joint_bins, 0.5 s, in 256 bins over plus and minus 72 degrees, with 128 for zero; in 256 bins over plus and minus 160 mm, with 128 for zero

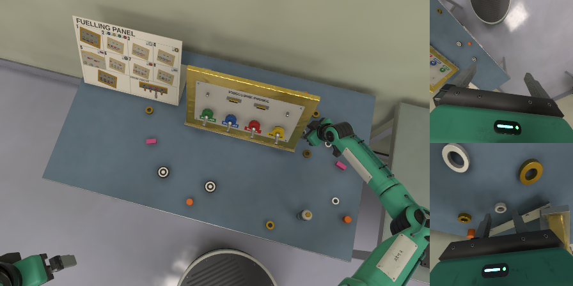R joints 21 67 -40 74 86 -43 -28, 578 -600 34, 43 16 -89, -34 94 0, 47. L joints 152 46 -116 107 134 -99 55, 442 237 634, 0 0 -100, 0 100 0, 110. Torso joints 808. Base. Camera 371 -102 1324, 24 -11 -97, -42 -91 0

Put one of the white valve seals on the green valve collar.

130 126 125 124 130 130 125 108 128 128 128 128 128 128 128 255 128 128 128 128
